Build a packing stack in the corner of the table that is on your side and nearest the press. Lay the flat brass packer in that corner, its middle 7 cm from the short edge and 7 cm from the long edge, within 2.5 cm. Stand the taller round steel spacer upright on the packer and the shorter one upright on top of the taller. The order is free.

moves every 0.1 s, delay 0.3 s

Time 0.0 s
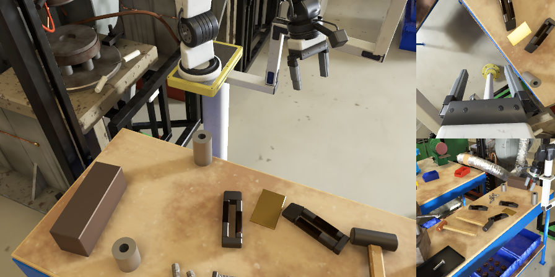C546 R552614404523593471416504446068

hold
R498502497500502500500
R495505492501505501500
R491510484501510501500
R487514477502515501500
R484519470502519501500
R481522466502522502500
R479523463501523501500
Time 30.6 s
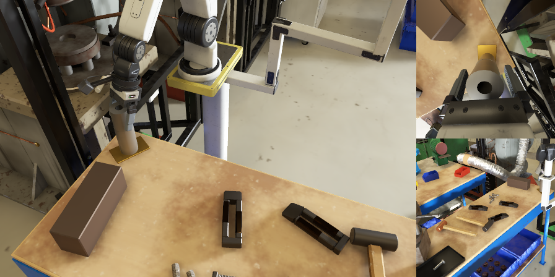C546 R438652416475594478435500576068

R508453494
R516455488
R525465481
R529476478
R524485481
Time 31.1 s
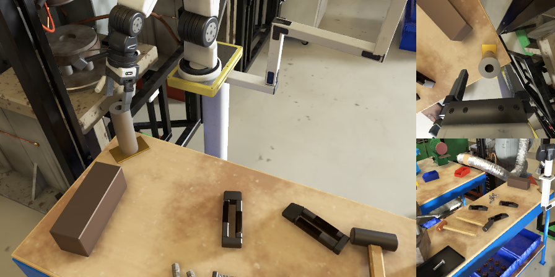C546 R440633415475594478435500576068

R516491487
R508496493
R503499498
hold
hold
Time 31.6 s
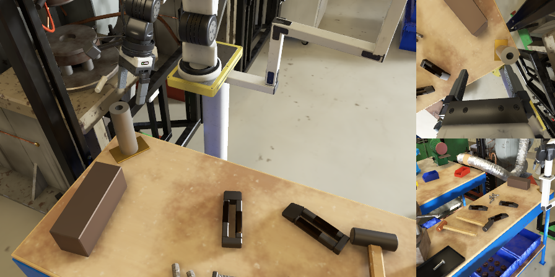C546 R452623406475594478435500576068

hold
hold
hold
hold
hold
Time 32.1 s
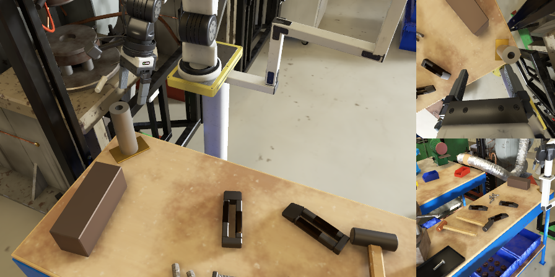C546 R452623406475594478435500576068

hold
hold
hold
hold
hold
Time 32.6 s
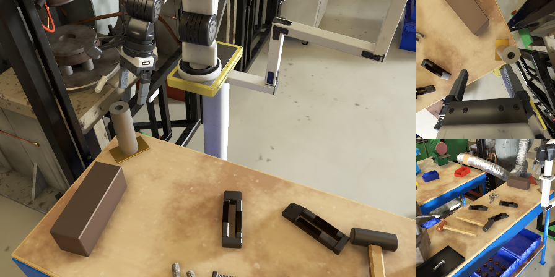C546 R452623406475594478435500576068

done
